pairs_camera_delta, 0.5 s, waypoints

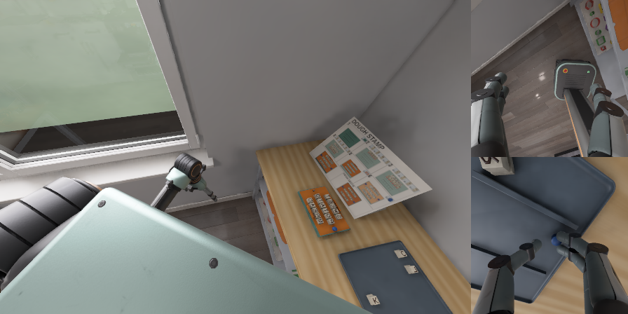R 700 685 460, 0 59 81, 65 61 -45, 23, tips 0 -21 145, 12 19 147, -12 19 146. L -162 167 730, 0 58 81, 92 32 -23, 126, tips 0 75 145, 12 -74 147, -12 -74 147. Base. Camera 804, 0 -58 -81

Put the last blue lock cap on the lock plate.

R: position x=+4 y=-3 z=-15 rotation rx=+0.6 ry=-0.5 rz=+0.1 grip=+1 thumb thumb_x=+0 thumb_y=+0 thumb_z=+0 index index_x=+0 index_y=-1 index_z=+0 middle middle_x=+0 middle_y=+0 middle_z=+0 | L: position x=+0 y=+1 z=+0 rotation rx=-0.1 ry=+0.2 rz=-0.1 | base forward=-1 left=+0 turn_left=+0.0
